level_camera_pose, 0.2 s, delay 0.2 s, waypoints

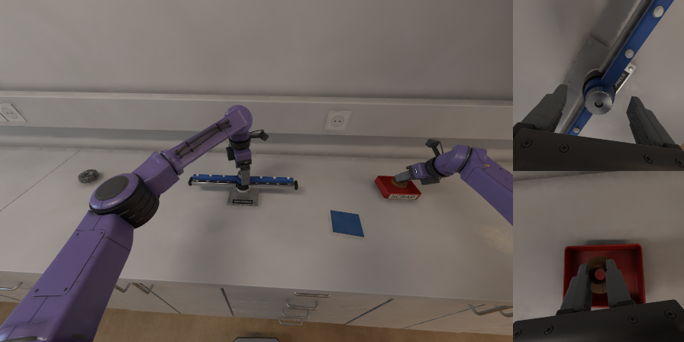R 576 501 511, -5 85 53, 100 0 9, 23. L -52 456 491, 0 100 0, 30 0 -95, 84. Base. Camera 574, 0 67 74, 100 0 0
R644625378495585553600500509023 L487614373500600500530500405084 B500500500

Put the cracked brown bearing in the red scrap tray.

R644633377495585553600500510000 L487609372500600500530500405094
